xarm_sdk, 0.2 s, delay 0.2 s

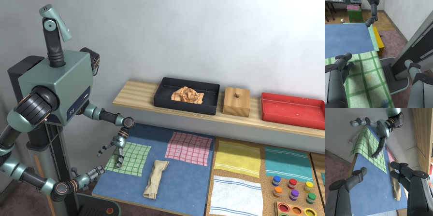R 222 -78 851, 43 86 -26, 53 0 85, 52, tips 0 -35 146, 12 34 146, -12 34 146. L 207 66 807, -29 -76 -58, -95 31 7, 120, tips 0 69 146, 12 -68 146, -12 -67 147. Base. Camera 754 -1015 1975, -18 80 -56, 97 23 2
right.set_servo_cartesian([221.5, -77.7, 850.5, 107.3, -27.4, 145.5])
right.set_gripper_position(347)
right.move_thumb(0.0, -34.9, 145.6)
right.move_index(11.5, 33.8, 146.4)
right.move_middle(-11.5, 33.7, 146.3)
left.set_servo_cartesian([206.9, 66.1, 807.2, 172.8, -53.9, -102.0])
left.set_gripper_position(808)
left.move_thumb(0.0, 69.4, 145.7)
left.move_index(11.5, -68.4, 146.5)
left.move_middle(-11.5, -66.9, 146.7)
base.move(0.0, 0.0, 0.0)

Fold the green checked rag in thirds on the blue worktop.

right.set_servo_cartesian([221.6, -77.7, 850.5, 107.3, -27.4, 145.5])
right.move_thumb(0.0, -34.7, 146.0)
right.move_index(11.5, 34.1, 146.5)
right.move_middle(-11.5, 34.0, 146.3)
left.set_servo_cartesian([204.3, 56.7, 805.9, 171.5, -54.4, -101.1])
left.set_gripper_position(802)
left.move_thumb(0.0, 69.4, 144.9)
left.move_index(11.5, -67.8, 146.1)
left.move_middle(-11.5, -65.0, 147.3)
